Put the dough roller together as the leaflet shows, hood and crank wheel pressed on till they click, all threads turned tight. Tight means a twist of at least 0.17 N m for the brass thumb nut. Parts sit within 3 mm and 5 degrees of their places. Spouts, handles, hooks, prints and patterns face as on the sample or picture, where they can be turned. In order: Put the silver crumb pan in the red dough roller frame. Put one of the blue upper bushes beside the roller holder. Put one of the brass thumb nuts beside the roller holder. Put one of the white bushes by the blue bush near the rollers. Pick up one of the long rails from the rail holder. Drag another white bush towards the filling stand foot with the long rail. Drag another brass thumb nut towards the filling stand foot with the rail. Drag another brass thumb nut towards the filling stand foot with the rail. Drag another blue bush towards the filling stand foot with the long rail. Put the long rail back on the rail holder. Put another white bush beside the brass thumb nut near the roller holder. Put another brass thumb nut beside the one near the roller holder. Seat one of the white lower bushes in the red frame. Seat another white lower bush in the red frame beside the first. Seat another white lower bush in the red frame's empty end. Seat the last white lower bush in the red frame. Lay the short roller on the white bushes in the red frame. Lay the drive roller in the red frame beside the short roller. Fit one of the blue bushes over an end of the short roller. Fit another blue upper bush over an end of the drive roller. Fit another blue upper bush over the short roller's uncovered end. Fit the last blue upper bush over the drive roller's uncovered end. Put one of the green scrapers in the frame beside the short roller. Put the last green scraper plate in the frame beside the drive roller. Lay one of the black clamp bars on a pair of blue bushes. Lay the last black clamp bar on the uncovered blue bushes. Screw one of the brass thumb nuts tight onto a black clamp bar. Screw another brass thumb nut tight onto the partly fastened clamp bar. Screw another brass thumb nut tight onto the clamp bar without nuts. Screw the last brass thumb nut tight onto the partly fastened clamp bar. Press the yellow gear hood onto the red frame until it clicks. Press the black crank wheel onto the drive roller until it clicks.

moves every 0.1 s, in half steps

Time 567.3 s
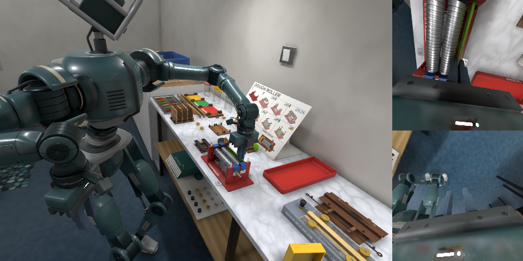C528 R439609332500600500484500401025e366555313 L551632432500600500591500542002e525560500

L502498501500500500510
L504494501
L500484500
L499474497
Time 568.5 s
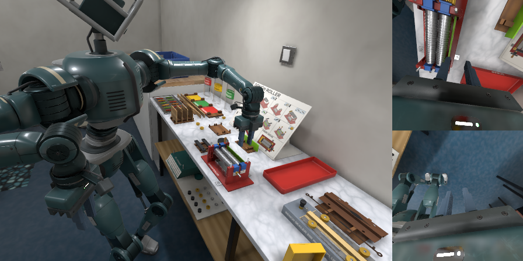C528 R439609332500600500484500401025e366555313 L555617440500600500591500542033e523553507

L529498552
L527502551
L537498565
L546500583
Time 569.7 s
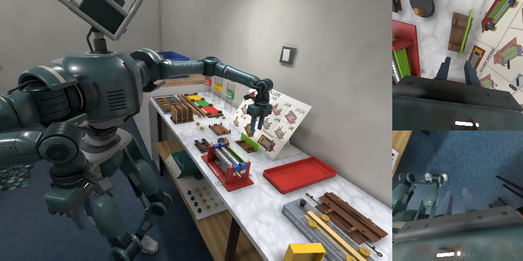C528 R439609332500600500484500401025e366555313 L577622479500600500591500541033e517556523

L512554521
L504538506
L500518500
hold
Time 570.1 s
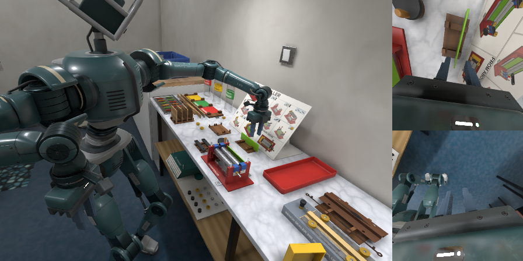C528 R439609332500600500484500401025e366555313 L579630482500600500591500541033e517559522

L500500500
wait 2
L498506499500500500486
L496514499
L496522499
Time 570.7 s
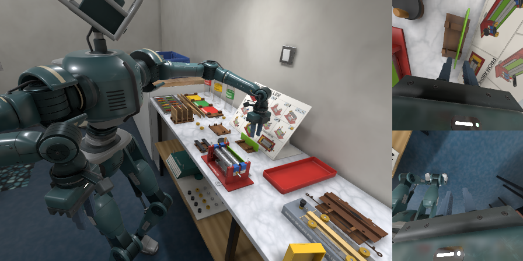C528 R439609332500600500484500401025e366555313 L578631482500600500591500541022e517560522

L496526499
L498530499
L500532500
L500530500
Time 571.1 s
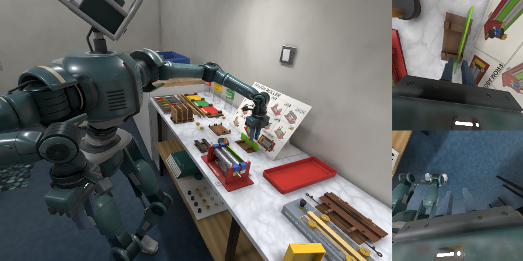C528 R439609332500600500484500401025e366555313 L578637482500600500591500541019e518562521

L500524500e502500494
L498514499e504498495
hold
L500500500
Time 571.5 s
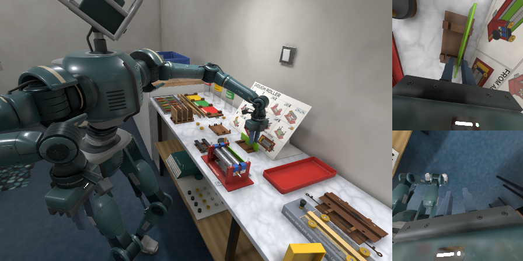C528 R439609332500600500484500401025e366555313 L578641482500600500591500541019e518562521

hold
L502500501500500500480
hold
L500500500
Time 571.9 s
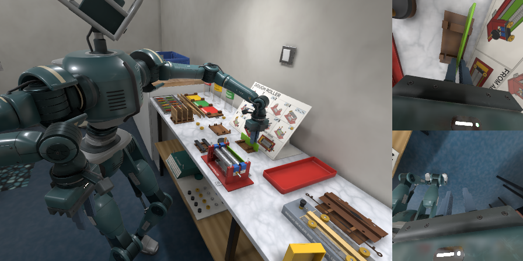C528 R439609332500600500484500401025e366555313 L578641482500600500591500541004e518562520

hold
hold
hold
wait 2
L498486499
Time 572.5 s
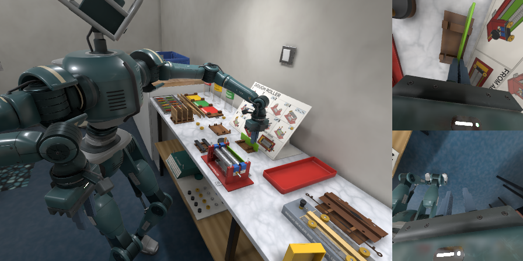C528 R439609332500600500484500401025e366555313 L578641482500600500591500541002e518562520

L498472499
L498456499
L498444499
L500420500
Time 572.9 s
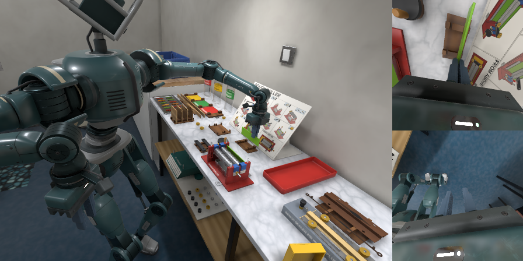C528 R439609332500600500484500401025e366555313 L578630482500600500591500541002e517559522

L499404497
L488402485
L473414468
L453440440
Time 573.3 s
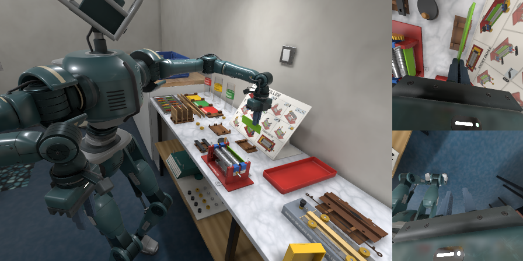C528 R439609332500600500484500401025e367555313 L574611477500600500591500541002e516552525

L434466415
L420486398e508486482
L414494391
L411500388
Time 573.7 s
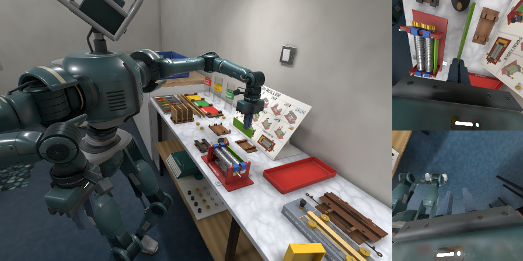C528 R439609332500600500484500401025e367555313 L557608456501600500591499541002e518550521

L413502389
L413502389
L413502393
L424508405e519494430
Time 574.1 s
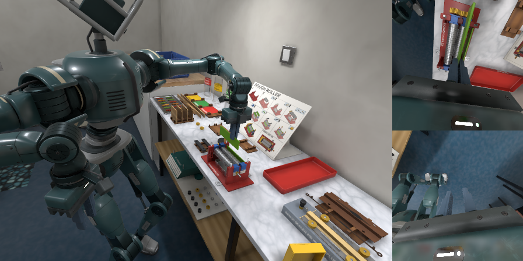C528 R439609332500600500484500401025e367555313 L539609433501600500591499541002e523549508

L439514423
L461520451
L480524477
L494516492
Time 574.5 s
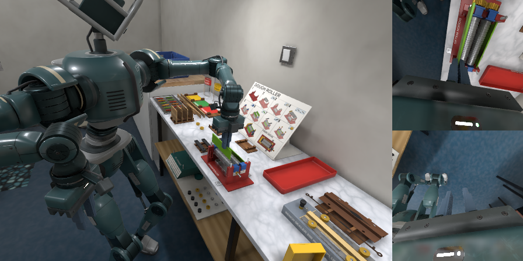C528 R439609332500600500484500401025e367555313 L532613424500600500591500541002e525550498

hold
hold
hold
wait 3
L500512500
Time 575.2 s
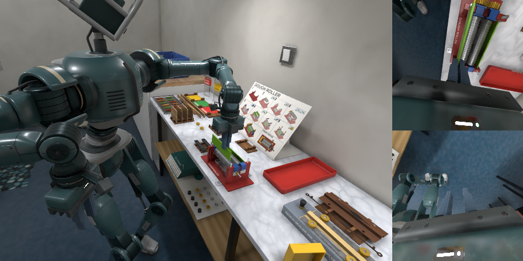C528 R439609332500600500484500401025e366555313 L532613423500600500591500541002e525550498

L501526498
L501532498
L503530499
L502524501
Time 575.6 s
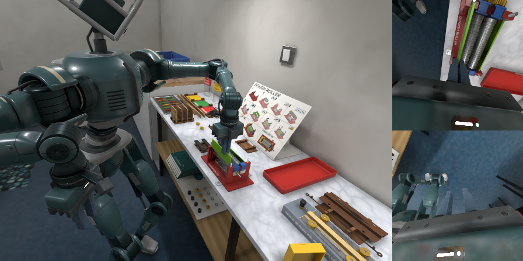C528 R439609332500600500484500401025e366555313 L532619423500600500591500541002e525553497

L500518500500498500500
hold
L500502500
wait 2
L500508500
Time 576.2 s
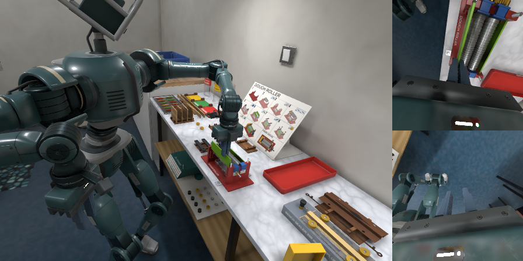C528 R439609332500600500484500401025e366555313 L532621423500600500591500542002e525554497

L500516500
L500520500
L500520500
L500518500
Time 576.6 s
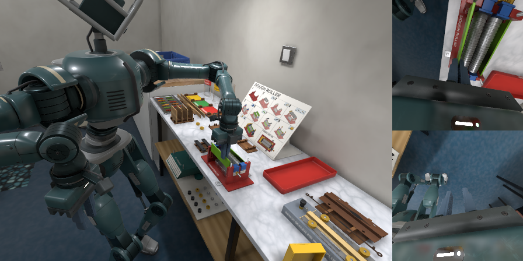C528 R439609332500600500484500401025e366555313 L532625423500600500591500542002e526556497

L500514500
L500508500500500500500
hold
hold
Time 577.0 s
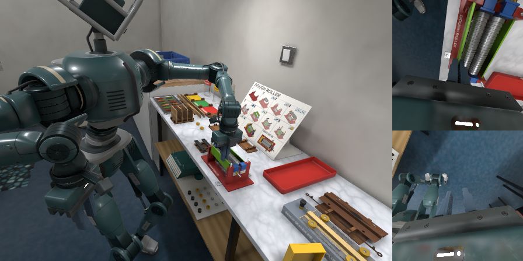C528 R439609332500600500484500401025e366555313 L532627423500600500591500541002e526557496

L500506500
L500514500
L500520500
L500522500
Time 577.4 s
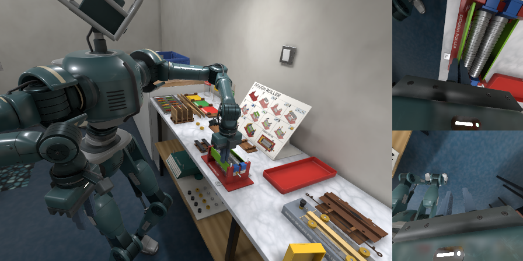C528 R439609332500600500484500401025e366555313 L532630423500600501591500541002e526558496

L500518500
L500512500
hold
L500502500
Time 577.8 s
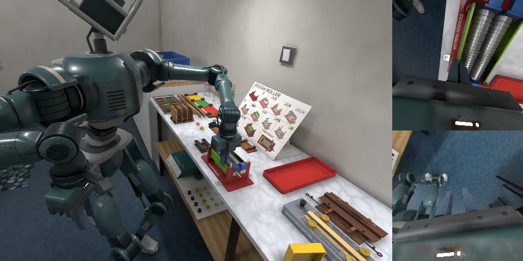C528 R439609332500600500484500401025e366555313 L532632423500600500591500541002e525559496

hold
hold
hold
L499498497500500500510
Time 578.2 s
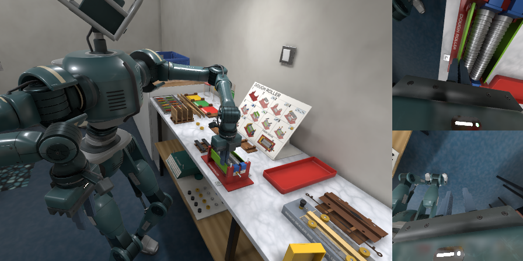C528 R439609332500600500484500401025e366555313 L532632423500600500591500541003e525559496

L497494497
L496482499
L500470500
L500452500
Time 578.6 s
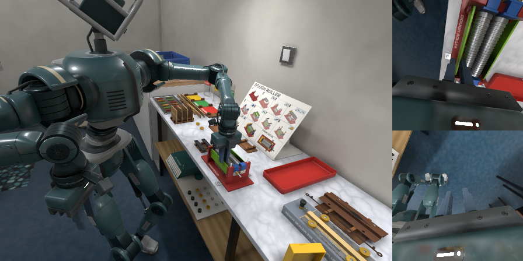C528 R439609332500600500484500401025e367555313 L532627423500600500591500541012e526558496

L498440499
L497450503
L496466511500500500518
L489482534e494486536
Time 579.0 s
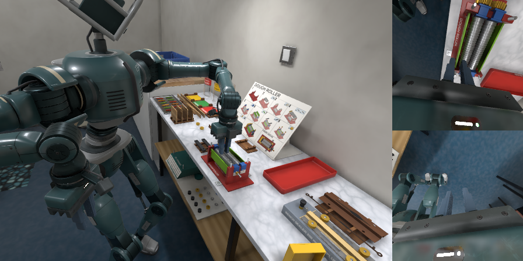C528 R439609332500600500484500401025e366555313 L531618425500600500591499541019e525553498

L480488554e489484551
L477494562
L476498559
L477498558
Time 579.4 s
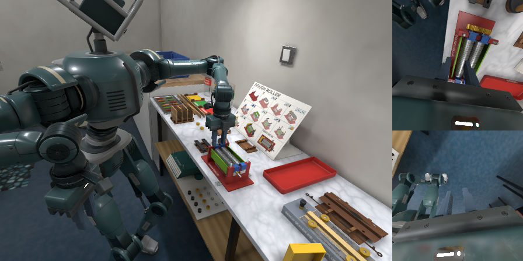C528 R439609332500600500484500401025e366556313 L526617437500600500591500541030e523551510

L477502562
L471502581
L463500599
L463500597
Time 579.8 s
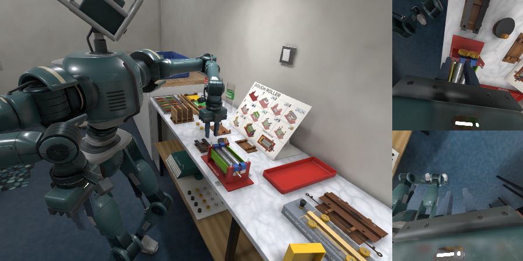C528 R439609332500600500484500401025e366555313 L519617455500600500591500541030e515552527

L468500584
L476502566
L480504554
L478514560
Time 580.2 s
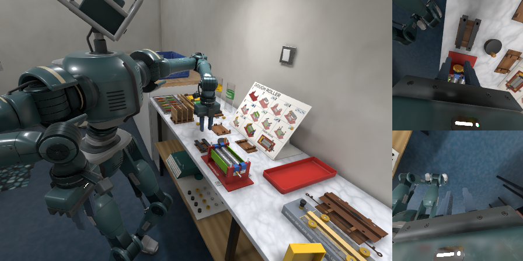C528 R439609332500600500484500401025e366555313 L514617469500600500591500541030e504554541

L475526570
L479538556
L487546534
L496552513
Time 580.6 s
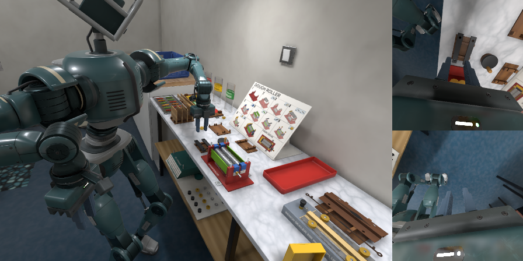C528 R439609332500600500484500401025e366555313 L510626479500600500591500541030e493556550

L499554504
L500562500
L500568500
L502558501e517506487
